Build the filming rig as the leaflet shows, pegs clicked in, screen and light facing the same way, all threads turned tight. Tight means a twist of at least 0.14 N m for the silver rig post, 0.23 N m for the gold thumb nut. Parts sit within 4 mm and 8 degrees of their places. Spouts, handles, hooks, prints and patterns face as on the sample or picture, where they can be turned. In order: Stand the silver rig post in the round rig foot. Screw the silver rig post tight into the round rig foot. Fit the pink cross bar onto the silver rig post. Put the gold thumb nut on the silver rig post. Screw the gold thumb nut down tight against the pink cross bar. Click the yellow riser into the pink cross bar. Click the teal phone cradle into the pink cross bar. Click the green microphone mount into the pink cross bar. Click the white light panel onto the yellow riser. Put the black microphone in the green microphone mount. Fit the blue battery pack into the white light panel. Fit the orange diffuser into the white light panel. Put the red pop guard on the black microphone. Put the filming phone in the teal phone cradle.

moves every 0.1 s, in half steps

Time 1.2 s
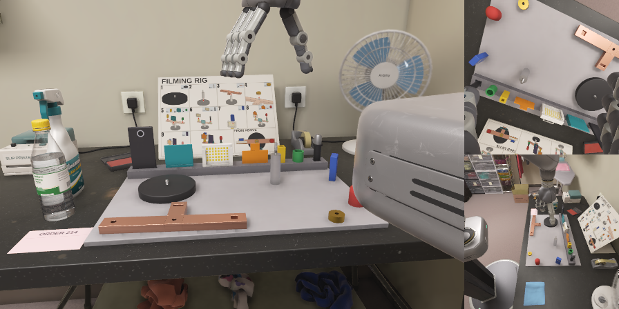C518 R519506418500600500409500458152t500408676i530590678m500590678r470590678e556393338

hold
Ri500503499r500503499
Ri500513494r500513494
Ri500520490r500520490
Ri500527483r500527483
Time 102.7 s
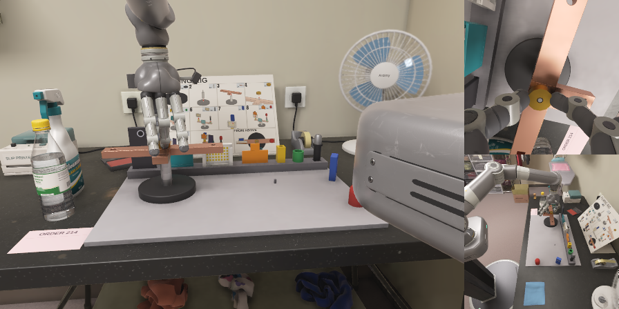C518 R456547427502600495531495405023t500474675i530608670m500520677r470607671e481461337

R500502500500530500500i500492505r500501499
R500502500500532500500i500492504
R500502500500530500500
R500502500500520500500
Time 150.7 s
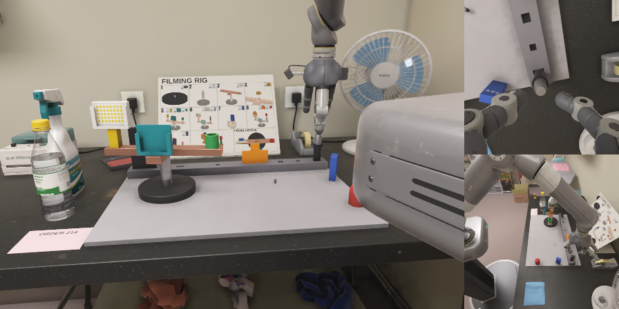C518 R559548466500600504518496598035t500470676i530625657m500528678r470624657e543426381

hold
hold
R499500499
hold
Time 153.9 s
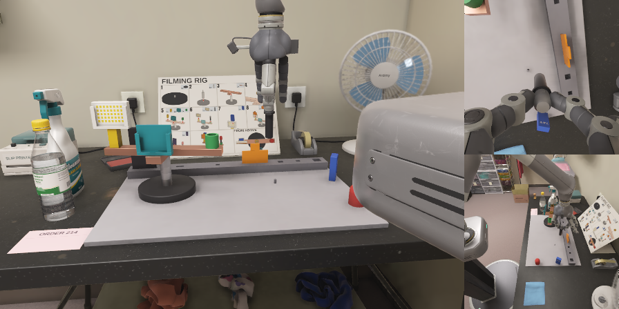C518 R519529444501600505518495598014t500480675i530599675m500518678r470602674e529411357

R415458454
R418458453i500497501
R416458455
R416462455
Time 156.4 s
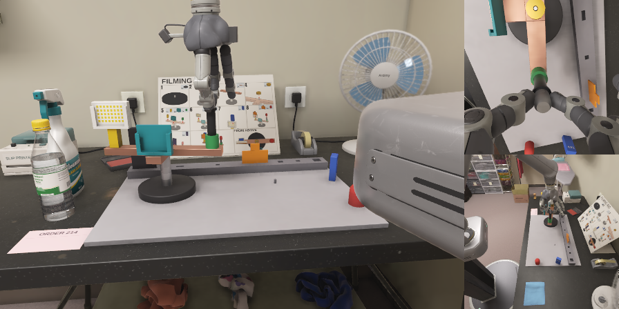C518 R486524425500600506518494598014t500481675i530596676m500518678r470602674e519408341

hold
hold
hold
hold
R501504499t500515494i500499500m500476489
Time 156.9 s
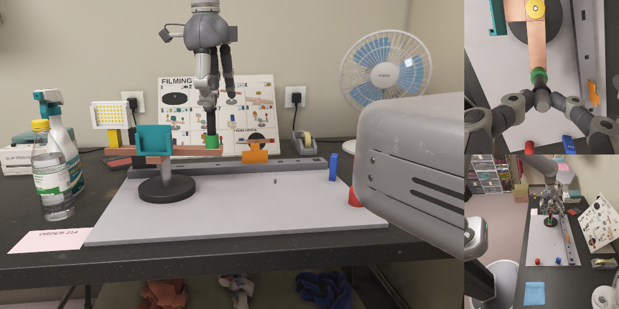C518 R486524425501600506518494598014t500480675i530596676m500518678r470602674e519408341

R501512499t500518493m500472487
R500518500m500471487
R500524500t500518493
R500528500
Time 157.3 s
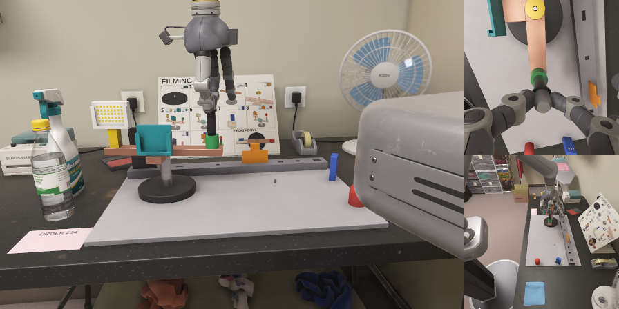C518 R486526425500600506518494598014t500481675i530595676m500518678r470602674e519409341

R501528499
R501524499
hold
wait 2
R499518499
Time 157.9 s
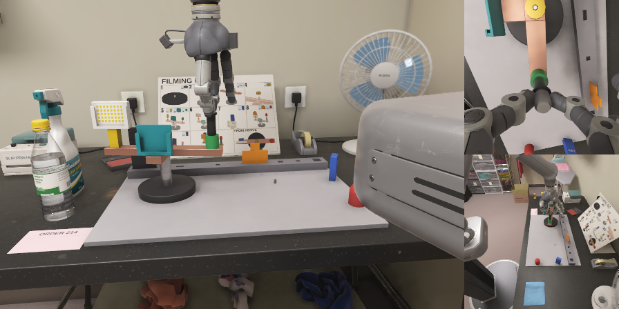C518 R486527425500600506518494598014t500481675i530595676m500518678r470602674e518409341

R499522499
R499526499
R500526497
hold
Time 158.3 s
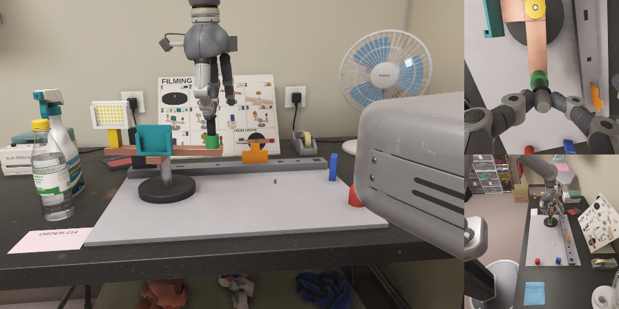C518 R486529425500600506518494598014t500481675i530595676m500518678r470602674e518410342

hold
R499508499
R499500499t500514495m500478491r500505497
R499498499t500505498m500492497r500502499
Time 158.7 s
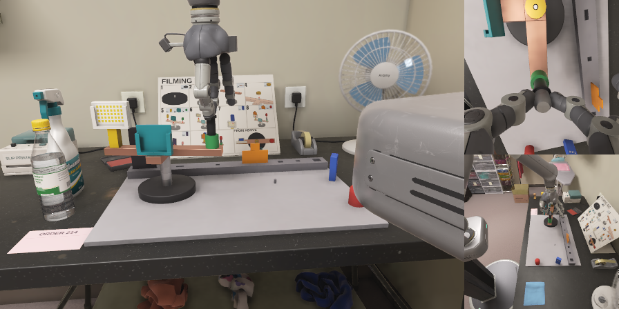C518 R485529425501600506518494598014t500481675i530595676m500518678r470602674e518410342

R499498499t500499500m500501500r500501500
R500498500t500498500m500502500r500499500
R500496500t500497500m500502500
R500490500t500496500m500503500r500497502
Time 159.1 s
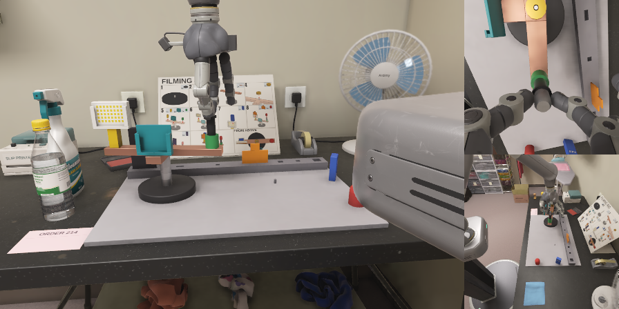C518 R485528425501600506518494598020t500478676i530595676m500521678r470601674e518410342

R501480499t500493500i500514493m500506500r500510494
R501466499i500520489r500515490
R507458501m500503500r500518487
R536476509499502501500t500491500i500515490m500508500
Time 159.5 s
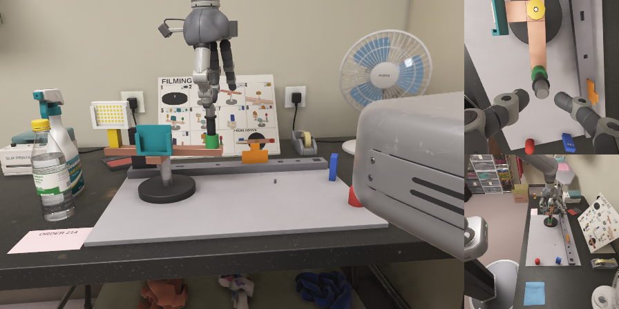C518 R487521425500600506518494598032t500472676i530613666m500527678r470616664e521407340

R567504516500504503500i500512491r500506495
R587526521502506504500r500505495
R591536519500506506500i500504497r500505496
R593540518500508506500t500498500i500502498r500505496
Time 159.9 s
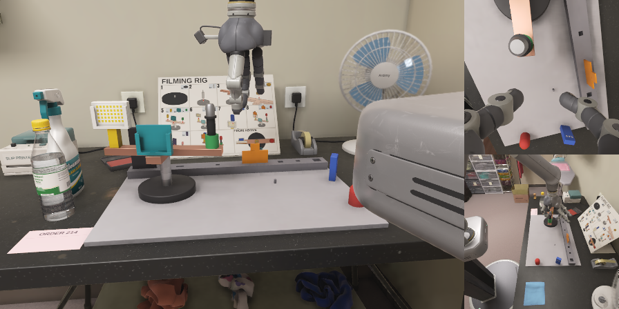C518 R505527429497600506522495597045t500465676i530623658m500533678r470620661e527405343

R594542519502510504500r500503497
R594540519502508504500r500504496
R593540521500508506500
R593540521500508506500e525508537
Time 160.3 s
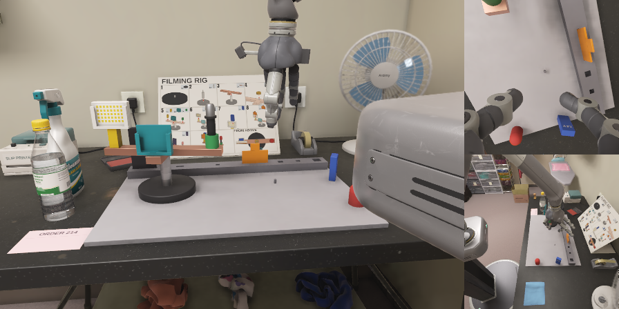C518 R526536434493600507529495596046t500464676i530624657m500534678r470624657e534405351

R594540519502508504500
R593540518503510506500
R594542519503510506500
R593540521502508504500
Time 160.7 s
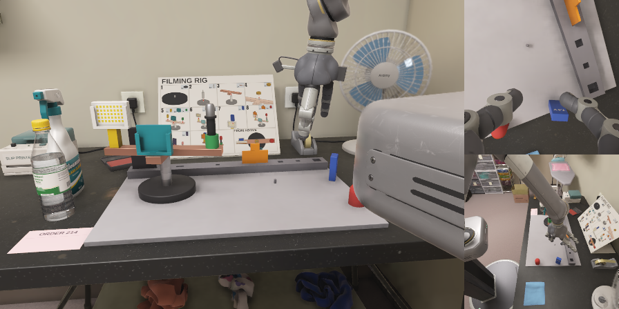C518 R544544438490599508535495594046t500464676i530624657m500534678r470625657e541408360

R590540518502508504500
R581538515502506504500
R571536514503504503500
R544532511501502501500
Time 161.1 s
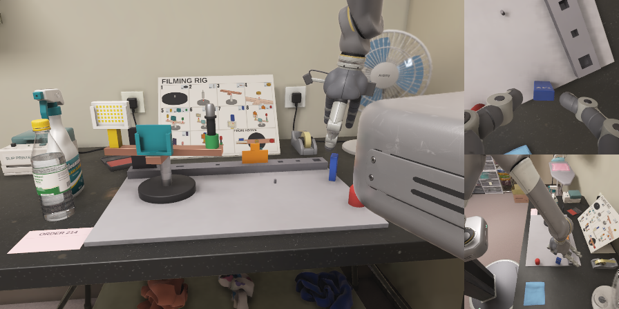C518 R563553442488599510539496592046t500464676i530624657m500534678r470625657e550412370

R521526506
R507514501
hold
hold
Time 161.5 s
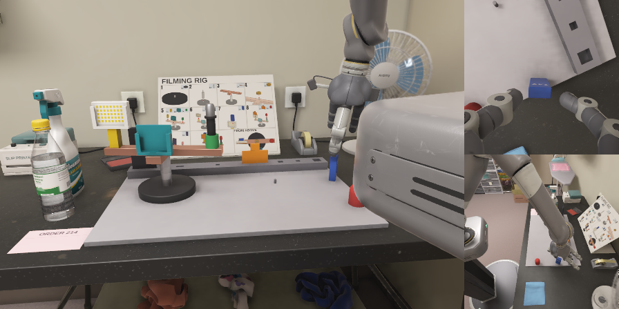C518 R565556442488599510539496592046t500464676i530624657m500534678r470625657e552414373

hold
R500510500m500499500
R500520500t500504499i500499501m500493498r500498502
R500528500t500502500i500500499m500498500r500500501
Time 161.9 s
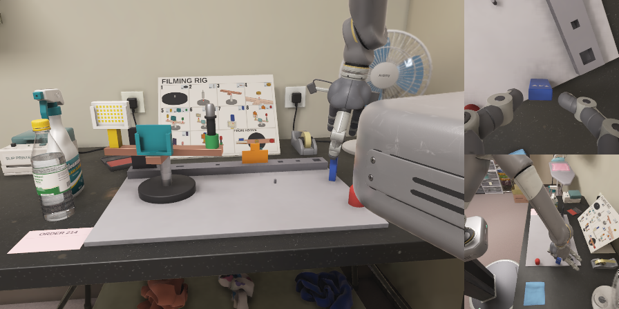C518 R565559442488599510539496592042t500465675i530624657m500530677r470624657e552415374

R499528501t500505499i500498502m500492498r500498502
R500524500t500501501i500501499m500502501r500500499
R501520499t500503501m500498501
R500512500t500504501m500497501r500503497
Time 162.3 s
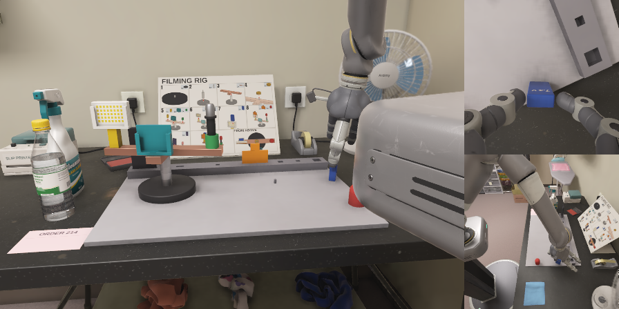C518 R565564442488599510539496592037t500468676i530624657m500529678r470620661e553418377

R499506499t500505500
Rt500506500m500495500
R500500500t500501500m500499500
Rt500505498i500498502m500492497r500503497
Rt500510496i500493506m500483494r500499501
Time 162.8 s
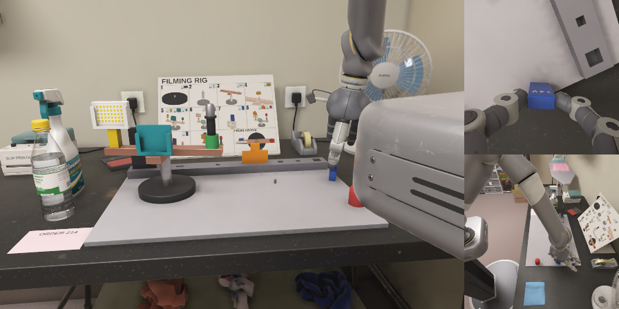C518 R565564442488599510539496592030t500472676i530624658m500525678r470620661e553419378

R500498500t500515495i500493506m500478492r500495504
R500484500i500492506r500493505
R499468499i500492506m500478492r500493505
R487444499i500492506r500492505
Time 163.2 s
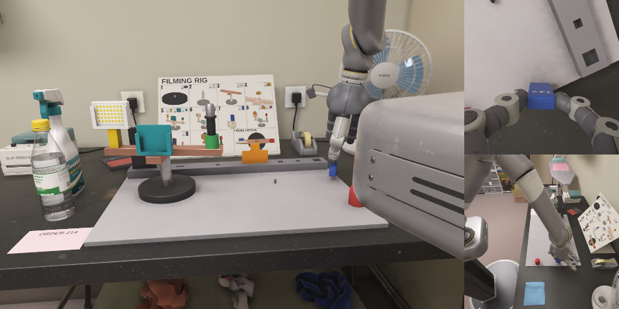C518 R564560442488599510539496592028t500472676i530614666m500524678r470612667e553417376

R473428500500502500500i500492505r500492505
R445430498500508500500i500492505r500492505
R419442496500514500500i500492505r500492505e444476451
R404454495499520499500i500492505r500493504e435486453
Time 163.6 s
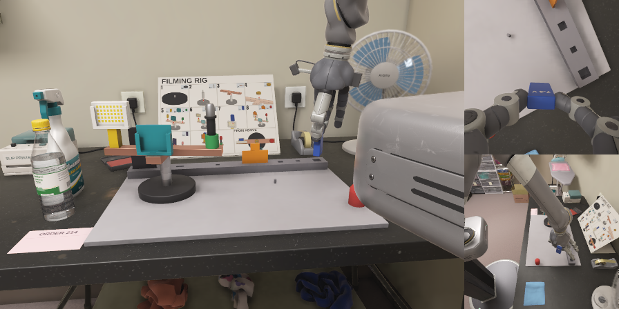C518 R551545442488599511546495588028t500472676i530604672m500524678r470602673e545410365

R396462494499526499500i500492504r500496502
R398466495500530500500
R398464495500530500500r500498501
R398464495500530500500i500497501r500498501
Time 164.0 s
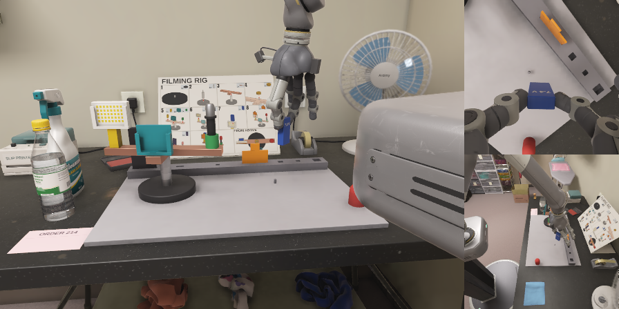C518 R528538440492599513565495576028t500472676i530597675m500524678r470599675e532408355

R398466495500530500500
R398466495500530500500
R399464494500530500500
R399466494500530500500
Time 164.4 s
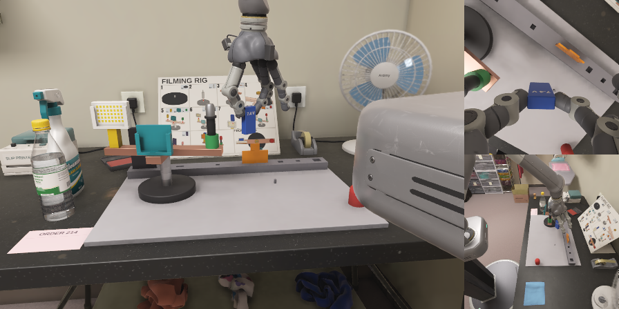C518 R506530439495599515581495559028t500472676i530595676m500524678r470598675e520410346

R398466495500530500500
R399466497500530500500
R399464497499530501500e447534472
R398464495499530501500e448538476
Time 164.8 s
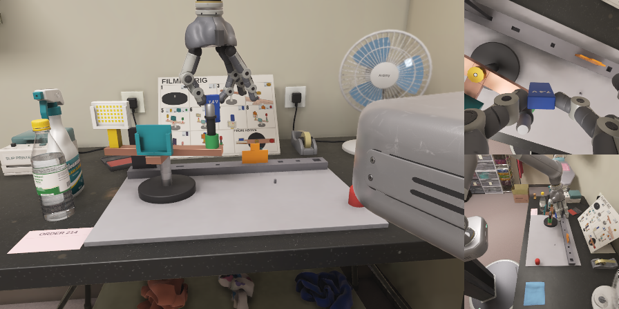C518 R483522438499599515592496538028t500472676i530595676m500524678r470598675e508416339

R396466494501530501500
R398466495501530501500
R399464497500530500500
R401464498500530500500
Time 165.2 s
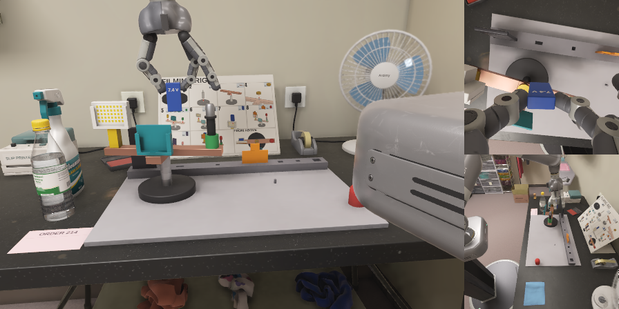C518 R460514436503599516599495515028t500472676i530595676m500524678r470598675e498426336

R399466497500530500500
R404466495499526501500
R408468496500522503500
R419472499501516501500
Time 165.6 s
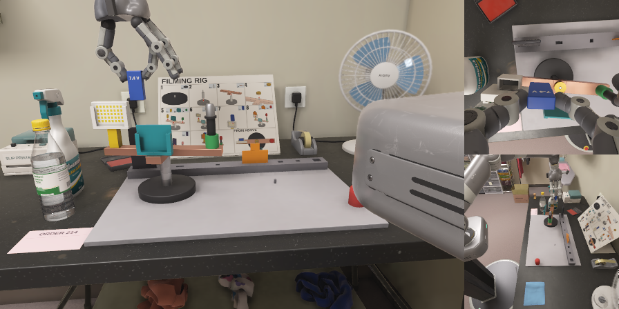C518 R439507435506599515600495496028t500472676i530595676m500524678r470598675e492438342

R431476498501510501500
R441484499500506503500
R459498500
R476508499
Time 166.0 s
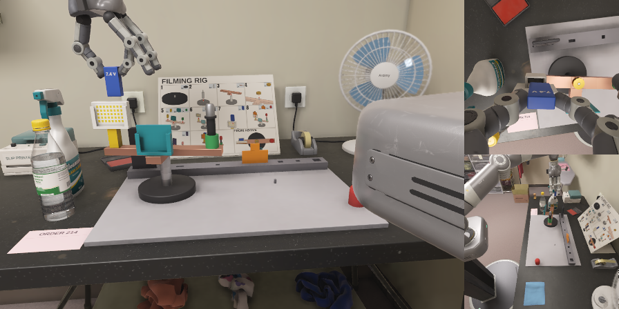C518 R428506434506599515599495491028t500472676i530595676m500524678r470598675e491449352

R489504500
hold
hold
hold
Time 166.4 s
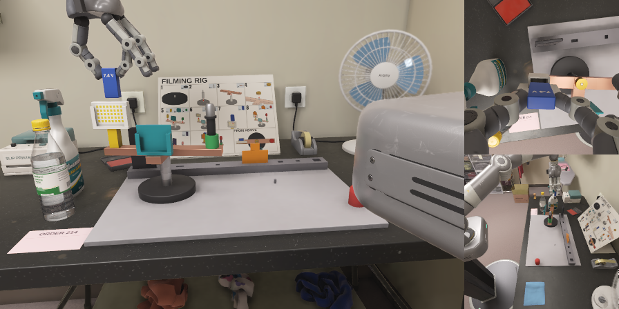C518 R427506434505599515600496492028t500472676i530595676m500524678r470598675e492451354

hold
R500502500500498500500
R501504499503498500500
R501504499
R500502497
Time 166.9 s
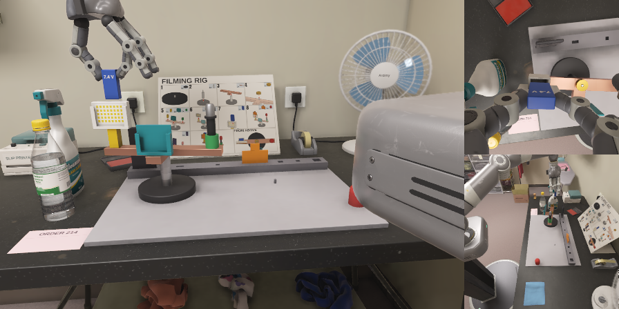C518 R427507434505599516600496493028t500472676i530595676m500524678r470598675e491450352

R501506501
R501510501
R500510500
R500508500
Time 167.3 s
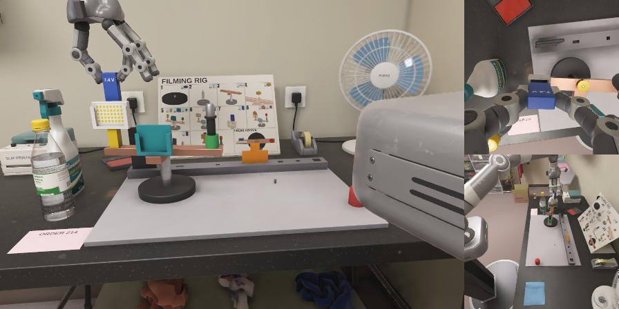C518 R427509434505599516600496493028t500472676i530595676m500524678r470598675e490450351

R501508501
R501510499
R501510499
R500508500
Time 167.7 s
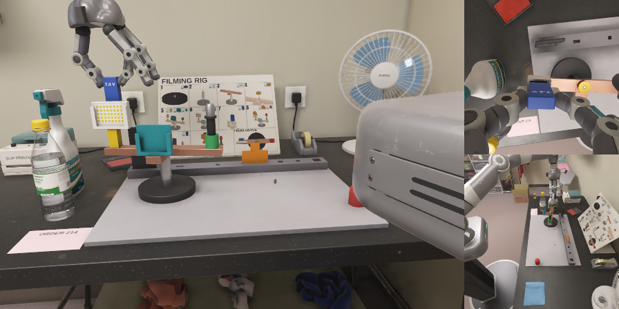C518 R427511434505599516600496492028t500472676i530595676m500524678r470598675e490450350

R500508500
R500510500
R499510499
R501510499
